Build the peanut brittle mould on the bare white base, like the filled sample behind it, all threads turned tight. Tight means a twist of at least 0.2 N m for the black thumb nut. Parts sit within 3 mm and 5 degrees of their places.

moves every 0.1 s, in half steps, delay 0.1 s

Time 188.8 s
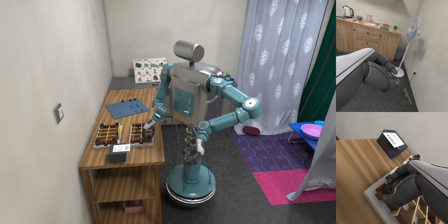C528 R455740604500600500407500464030t515524624i524569626m506570625e469710684 L514701488424557469462500593013t515467624i521439625m504439625e606645529

R498500501500426500500e434470558
R498500501500404500500
R500500502500394498500
R500500500499392498500
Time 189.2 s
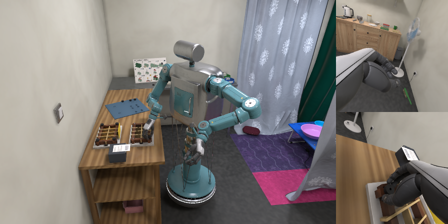C528 R454740605499600501432500426030t515524625i524569626m506570625e458705694 L514701488424557469462500593013t515467624i521439625m504439625e606645529

R500500500499390498500
R498500501499390498500
R496500501500394498500
R496498499500396498500
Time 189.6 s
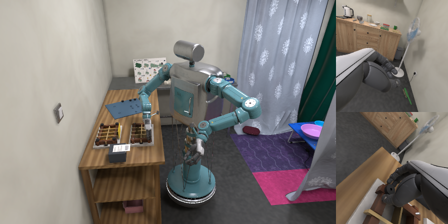C528 R455740605500600501504501400030t515524624i524569626m506570625e441691700 L514701488424557469462500593013t515467624i521439625m504439625e606645529

R498498500499396498500
R499498498499394498500
R499500498500392500500
R501500496500396500500
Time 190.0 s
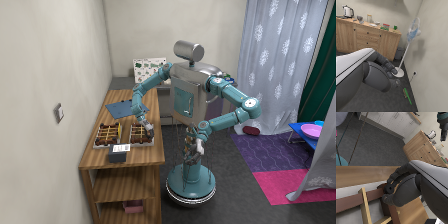C528 R454740605500600500577500436030t515524625i524569626m506570625e432682690 L514701488424557469462500593013t515467624i521439625m504439625e606645529

R500498498500412498500
R500498500500434498500
R500500500500464500500
hold
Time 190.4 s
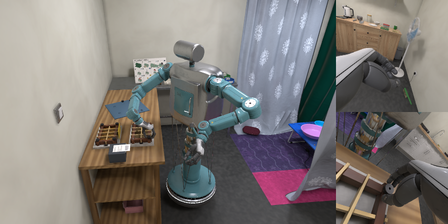C528 R454740604501600500599499483030t515524625i524569626m506570625e433680674 L514701488424557469462500593013t515467624i521439625m504439625e606645529

R500500500
hold
Rt500502500i500498500m500499500
Rt500506500i500494500m500495500
hold
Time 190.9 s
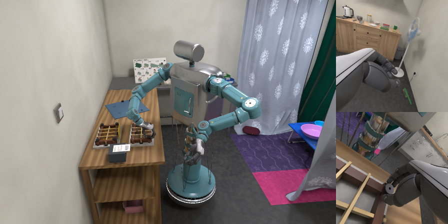C528 R454740604500600500599500489029t515525625i524568626m506569625e433680672 L514701488424557469462500593013t515467624i521439625m504439625e606645529

R502500500500502500500t500505500i500494500m500495500
Rt500500499i500499500m500495500
R500500500500504500500m500495500
R500500500500506500500m500494500
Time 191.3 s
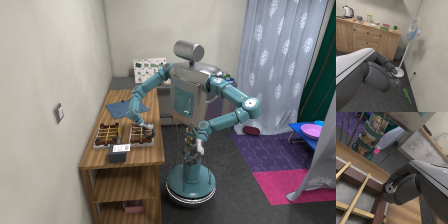C528 R454740604500600500599500488021t515528625i524564626m506563626e433680673 L514701488424557469462500593013t515467624i521439625m504439625e606645529

R500500500500514500500t501507499i500494499m500498499
R500500500500526500500t502515497i499491498m500495497
R498500501500550500500
R500500502500574500500t502516496m500494497
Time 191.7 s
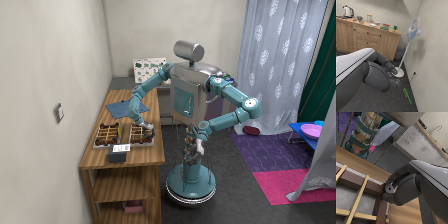C528 R454740604500600500596500474018t515529624i524563626m506562625e433680675 L514701488424557469462500593013t515467624i521439625m504439625e606645529

R500502502500590500500t502516495i498491497m500493497
R501502502500598500500t503518494i498490496m500491496
R502500500500602500500t503520493i498489496m499490495
R502500500498602500500t504521493i498488496
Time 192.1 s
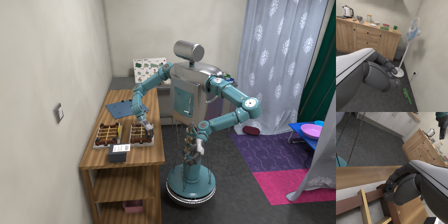C528 R454740605500600501568501427017t514530624i524562626m507562625e433683690 L514701488424557469462500593013t515467624i521439625m504439625e606645529

R504500501498602500500
R504500501500604500500
R504500499500604500500
R502500499500604502500
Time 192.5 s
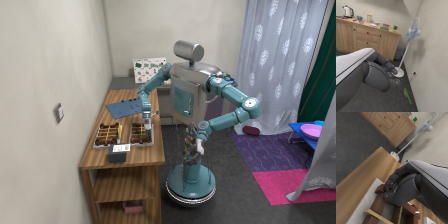C528 R454740605501600501493501400017t514530624i524562625m506562625e439689700 L514701488424557469462500593013t515467624i521439625m504439625e606645529

R502500499500592502500
R502500499500578502500
R502500499500550500500
R502500499500522500500
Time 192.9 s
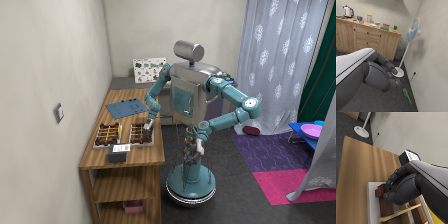C528 R454740605500600500437500422017t514530624i524562625m506562625e453702696 L514701488424557469462500593013t515467624i521439625m504439625e606645529

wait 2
Rt503514496i499493498m500494498
Rt501503499i500498499m500498499
Rt500499500i500501500m500501500
Rt500499500i500501500m500501500
Rt500498500i500502500m500502500
R502500500t501498500i500503500m500502500
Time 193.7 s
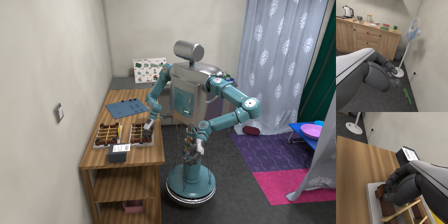C528 R455740605500600499434500425021t513528624i524563626m506564625e455703694 L514701488424557469462500593013t515467624i521439625m504439625e606645529

Rt501496500i500506500m500505500
Rt501497500m501505500
Rt501498500
Rm501501500
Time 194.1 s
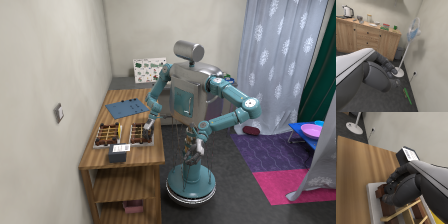C528 R455740605500600500434500425029t514524624i524569626m506569625e455703694 L514701488424557469462500593013t515467624i521439625m504439625e606645529

hold
R500500500500498500500
R500500500500492500500
R500500500500480500500
R500500500500460500500
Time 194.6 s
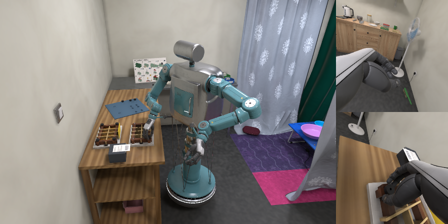C528 R455740605500600500437500423030t515524624i524570626m507569625e455703695 L514701488424557469462500593013t515467624i521439625m504439625e606645529

R498500500500432500500
R498500501500410500500
R498500501500400500500
R498498500500400500500
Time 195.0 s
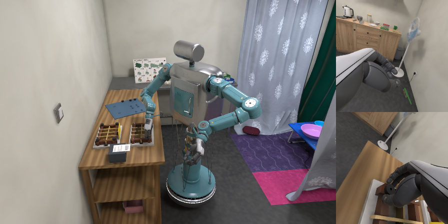C528 R455740605500600500483500401030t515524624i524570626m507569625e445695699 L514701488424557469462500593013t515467624i521439625m504439625e606645529

R498498500500400498500
R498500500500400498500
R498500500499400498500
R499498498499400498500
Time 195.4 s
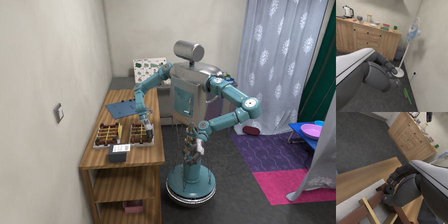C528 R454740605499600501551501414030t515524624i524570626m507569625e433683696 L514701488424557469462500593013t515467624i521439625m504439625e606645529

R500498498500400498500
R502498499500404500500
R502500499500416500500
R500500498500436500500
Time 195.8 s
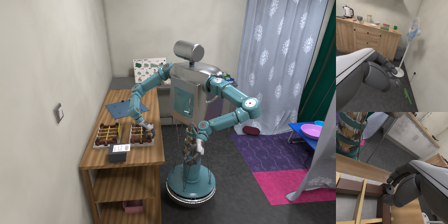C528 R454740605500600500594500466030t515524624i524570626m507569625e431680681 L514701488424557469462500593013t515467624i521439625m504439625e606645529

R500500500500464500500
R500500500
hold
hold
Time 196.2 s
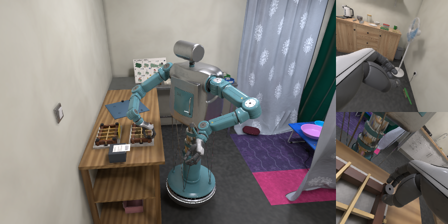C528 R454740605500600500599500488030t515524624i524570626m507569625e432679673 L514701488424557469462500593013t515467624i521439625m504439625e606645529

Rt501501500i499498500m500499500
R498500500500502500500t501506500i499492500m500493500
Rt500511500i500494500m500490500
R500500502500502500500i500494500m500495500
R500500500500504500500t500498500i500499500m500498500
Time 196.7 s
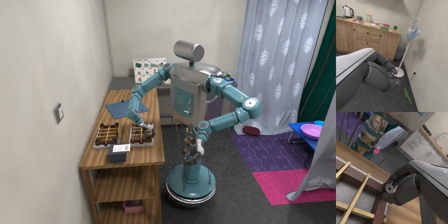C528 R454740604500600500599500487021t515528624i524565626m507564625e432679673 L514701488424557469462500593013t515467624i521439625m504439625e606645529

R500500500500508500500t501509497i499493498m499495497
R500500500500518500500t503521492i498488496m499489495
R500500502500532500500t504531488i497484494m499485493
R500500500500556500500m499486494
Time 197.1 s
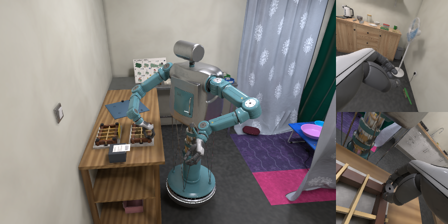C528 R454740604500600500598500478017t515530624i524563626m506562625e432679675 L514701488424557469462500593013t515467624i521439625m504439625e606645529

R500500500500578500500i497484494m499486494e495502571
R501500502500590500500
R501500502500592500500t503529488
R502500500500592500500
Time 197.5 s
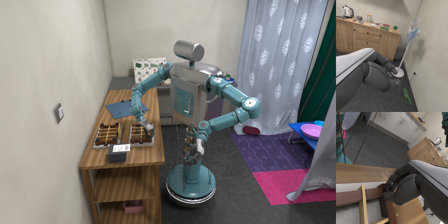C528 R454740605500600500571501430016t515530624i523563625m505561625e431680687 L514701488424557469462500593013t515467624i521439625m504439625e606645529

R502500500498592500500
R502500500498592500500
R502500500500592498500
R502500499500592500500
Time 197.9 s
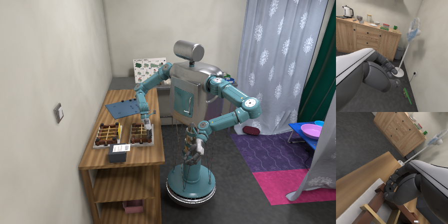C528 R454740605500600500523500403016t514531624i523563625m505562625e435684698 L514701488424557469462500593013t515467624i521439625m504439625e606645529

R502500499500590500500
R502500499500584500500
R500500498500574500500
R500500500500560500500
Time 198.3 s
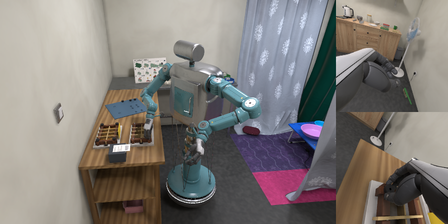C528 R455740605500600500462500408016t512531624i523562625m505562625e445695699 L514701488424557469462500593013t515467624i521439625m504439625e606645529

R500500500502546500500t509529488m500485493
R500500500502526500500
R500498500502510500500
hold
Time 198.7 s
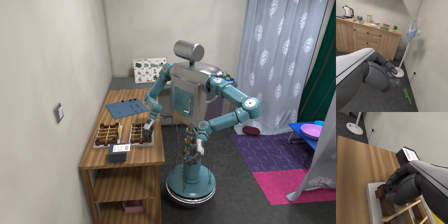C528 R455740605500600499434500425016t510531623i524562625m505562625e453702694 L514701488424557469462500593013t515467624i521439625m504439625e606645529

Rt511529488
hold
R500500500500506500500
R500500500500516500500t512529488
R502500500500526500500
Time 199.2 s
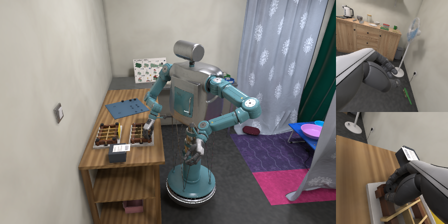C528 R454740605500600500432500427016t510531624i524562625m505562625e453702694 L514701488424557469462500593013t515467624i521439625m504439625e606645529

R502498500500532500500
R502498499500536500500
R502500499500538500500t513529488i497484494
R502500499500530500500
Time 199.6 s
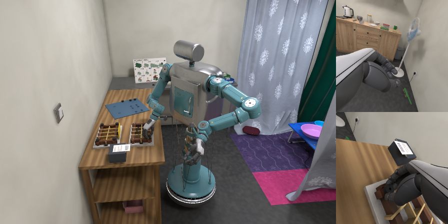C528 R454740605500600499417500444016t510531623i524562625m505562625e458705690 L514701488424557469462500593013t515467624i521439625m504439625e606645529

hold
Rt515529488
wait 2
Rt508516496i499492498m500493497
R502500499500502498500t499500500i500499500m500499500
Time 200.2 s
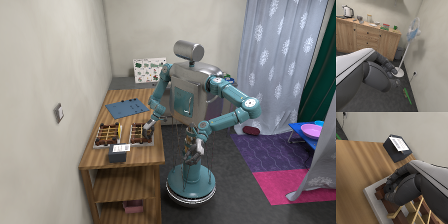C528 R454740605500600499412499452016t510531623i524562625m505561625e461707688 L514701488424557469462500593013t515467624i521439625m504439625e606645529

Rt500499500i500501500m500501500
R502500499t501499500i499502500m500501500
Rt502498500i499502500m500502500
R502498500t502498500i500503500m500502500
